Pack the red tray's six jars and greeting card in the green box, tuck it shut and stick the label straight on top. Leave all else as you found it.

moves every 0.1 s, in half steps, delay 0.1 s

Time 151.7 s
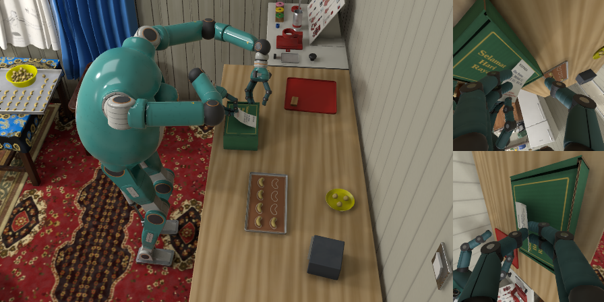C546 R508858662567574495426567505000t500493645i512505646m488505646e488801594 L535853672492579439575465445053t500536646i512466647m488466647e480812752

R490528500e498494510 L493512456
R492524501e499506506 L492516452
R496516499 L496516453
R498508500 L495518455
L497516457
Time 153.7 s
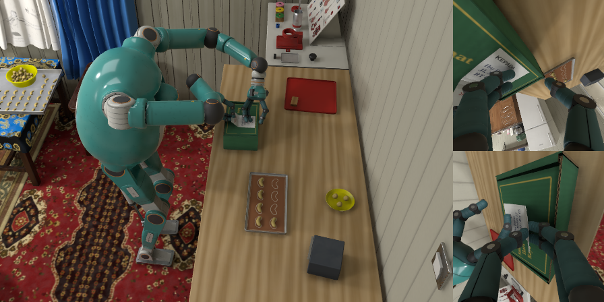C546 R506864662566575495426567505000t500493645i512506646m488506646e488801596 L530862654492579439576465445051t500536646i512470646m488466647e482817745

L469504515i500492501
L476504510i500491501
L483504507
Li500490501
hold
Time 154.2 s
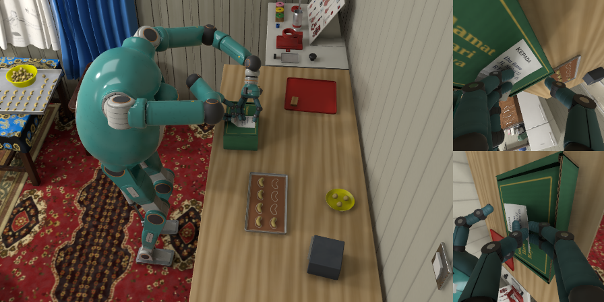C546 R506864662566575495426567505000t500493645i512506646m488506646e488801596 L524862657492579439575465445051t500536646i512469646m488466647e480817750

Li500489501
L496504501
Rt500509496i500492497m500494498 Li500488501
Rt500503498i500497499m500498499 Li500488501
Rt500499500i500501500m500501500 Li500488501
Rt500498500i500502500m500502500 Li500488501
Rt500497500i500504500m500503500 Li500488501
Rt500496500i500505500m500504500 Li500487501
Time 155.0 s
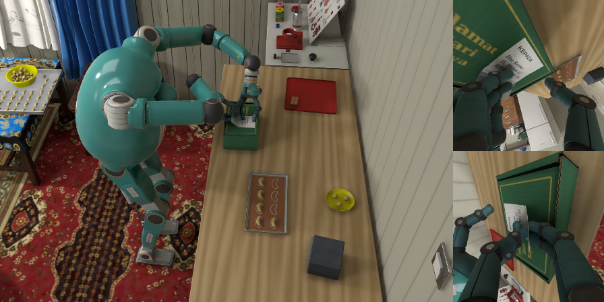C546 R506864662566575495426567505000t500491645i512507647m488508646e488801596 L524862657492579439575465445052t500536646i512467646m488466647e480817750

Rt500491500i500512500m500511500
Ri500513500m500512500
Rt500493500i500512499m500511499 Li500487501
Ri500508499m500505500
Rt500494501m500499500
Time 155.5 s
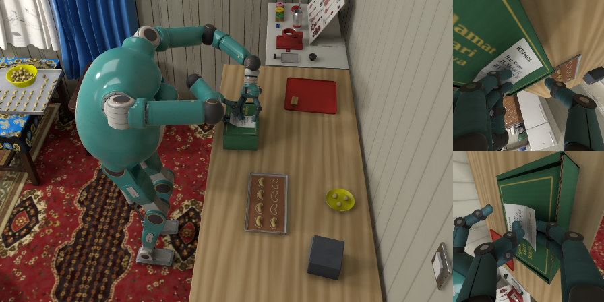C546 R506864662567574495426567505018t500485644i512520646m488521646e488801596 L524862657492579439575465445053t500536646i512465646m488467647e480817750

R494498501t500494502
R488496502t500493502i500501500 Li500490501
R479496503t500494502i500498500m500498500 Li500491501
R471496503502498500500i500496501m500499500
R467496505502498500500t500499501i500496501e500486514 Li500495501
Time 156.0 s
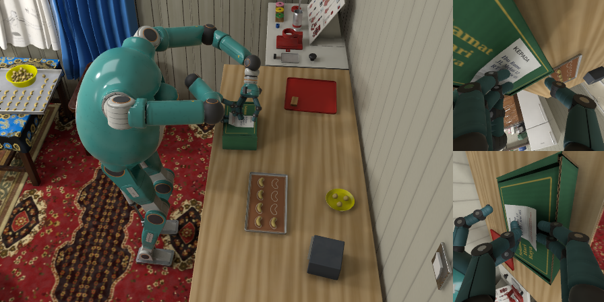C546 R504864662567574495426567505024t500478646i512522646m488518647e488802597 L524862657491579439576465445055t500536646i512461646m488466647e480817750

R465494504t500502500i500497500e498472522 Li500497501
R475496504i500498500e499478518 Li500499502
R488500502t500503499 Li500499502
R496502499 Li500500502
Li500501501
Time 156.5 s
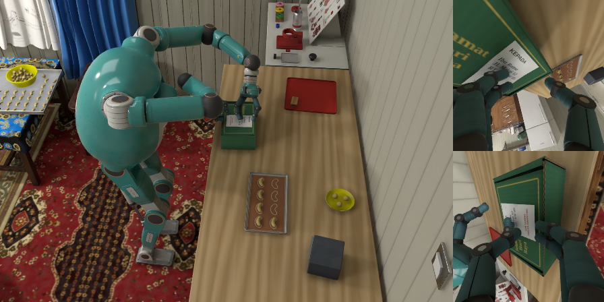C546 R497863663567574496426567505021t500480646i512519647m488518647e487798600 L523862657491579439576466445055t500536646i512461647m488466647e480817750

hold
Li500502501
Li500502501
Li500502501
R500500500 Li500502500
R493500495501500504500
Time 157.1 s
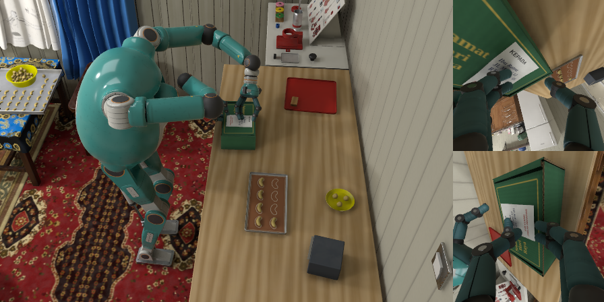C546 R497863662567574496426567505020t500481645i512518647m488518647e488798600 L524862657492579440576466444053t500536646i512466647m488466647e480817750

R482502487500500510500
R469506477501500520500
R460514469502500527500
R469530468502500527500
R485548469502500525500
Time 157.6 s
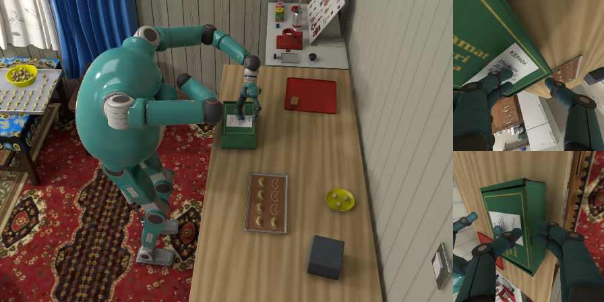C546 R489866656553585497415553506020t500481645i512518647m488518647e488801592 L524862657492579439576465445052t500536646i512467647m488466647e480817750

R498556473501500520500 L496504499i500498501
R506556477502502514500 L490506498
R506560479498502514500 L481506495i500497500
R508568475495502515500e497528479 L475508494
R508502499500500500500t500503502i500503500m500503500 L516502501i500495500
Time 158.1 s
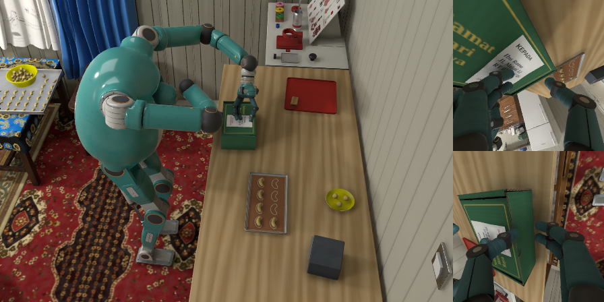C546 R488871654547588499412547506026t500475644i512518647m488518647e488804587 L520862657492579439575465445051t500536646i512469646m488466647e479817751

Li500494501
R514500502503502505500t500506501i500502500 Li500494501
Rt500501501 Li500495502
Li500495501
L500502500
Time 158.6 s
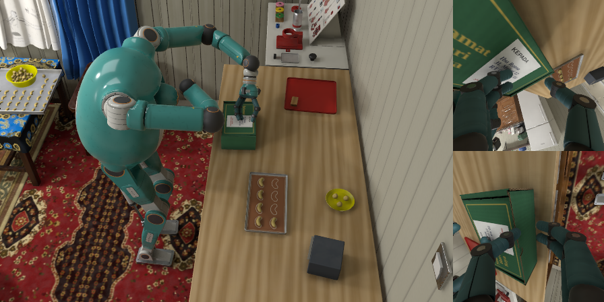C546 R489870654548588500412547506025t500478646i512521647m488521647e488803587 L523862657492579439576465445052t500536646i512466647m488466647e480817750

L496502499
L488504500
L478504498
L472504499
L472504499
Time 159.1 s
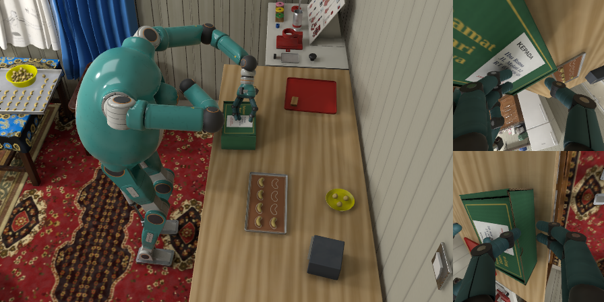C546 R489870654547588500412547506025t500479646i512521647m488521647e488803587 L519862657492579439575465444053t500536646i512466647m488466647e478817752

Rt500499500 L472504499
L470504499
L470504499
Rt500499500 L471504501
L476504500
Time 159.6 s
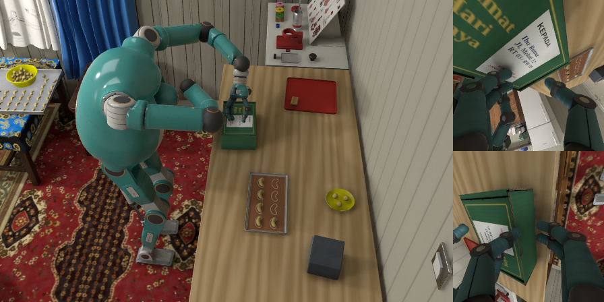C546 R489870654547588500412547506025t500478645i512521647m488521647e488803587 L511863656492579439575465445053t500536646i512466647m488466647e475817756

L482502499i500496501
L490502500
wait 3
R500500500500500500500
Li500497501
hold
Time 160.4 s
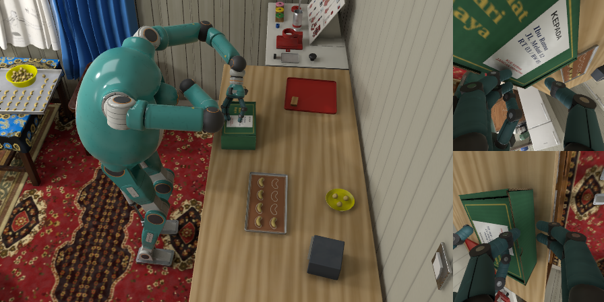C546 R489870654547588500412547506026t500478645i512521647m488521647e488803587 L508863657492579439576465445053t500536646i512465647m488466647e475817757

Li500497500
Rt500494500i500506500m500506500 L500504500t500505500i500491500m500494500
Rt500483500i500514500m500515500 Lt500514500i500481499m500486500
Rt500478500i500517500m500517500 L500506500i500478499
Rt500486500 Li500477499
R500500500t500495500 L498506502i500478499
R498496500t500501500 L497498504i500478499
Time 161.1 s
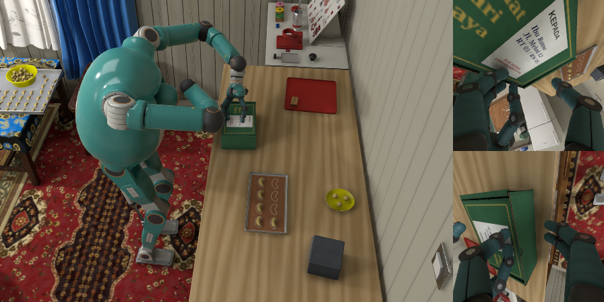C546 R489870654547588500412547506060t500459646i512536647m488537647e488803587 L509862656492579439575465445076t500549646i512459646m488453647e475817756

R497490495t500502500 L497484504i500478498
R496476487 L499466506
R496462475 L502448514i500500499
R498450461 L502446539i500511502
R503446446500500502500 L504452563i500513502
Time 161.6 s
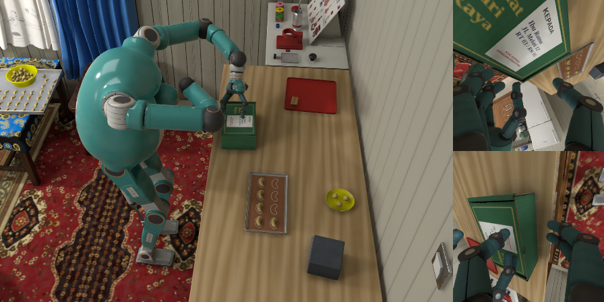C546 R488864650547588500412547506060t500460646i512538647m488538647e488798581 L509854659492579439575465445086t500549646i512440645m488452647e473811760

R512448429 L506458584i500510502
R520454416 L507462592
R527458407e467456391 L505464592i500503500
R530460404e454456387 L505468582
R532460402e444460387 L504478561
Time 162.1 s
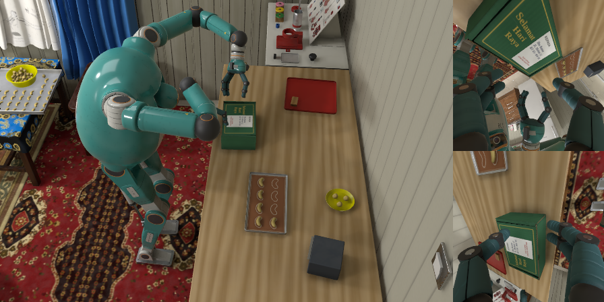C546 R492851629547588500412547506060t500460646i512538647m488538647e481787554 L510843682492579439575465445081t500550646i512452647m488452647e461802772

R529464410 L504486539
R522474431 L501496516
R515480458
R507494481
hold
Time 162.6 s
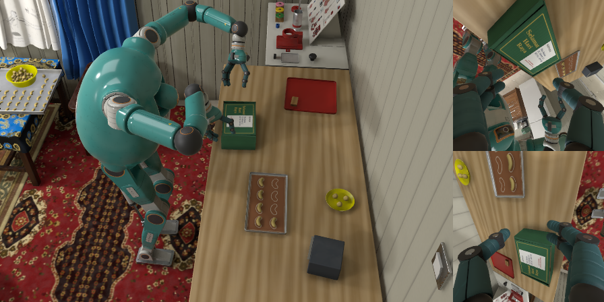C546 R498844611547588500412547506060t500460646i512538647m488538647e470782537 L511840689492579439575465444080t500550646i512452647m488452647e459801774

hold
R500500500
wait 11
L500500502
hold
hold
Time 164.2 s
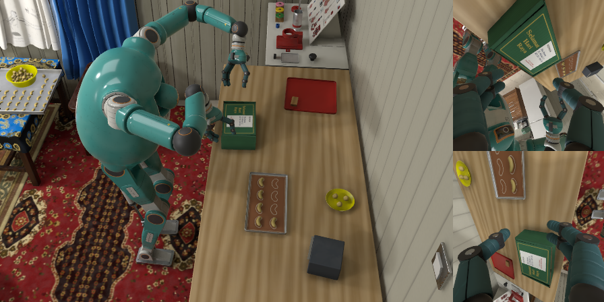C546 R498844611547588500412547506060t500460646i512538647m488538647e470782537 L511840689492579439575465444080t500550646i512452647m488452647e459801774

done
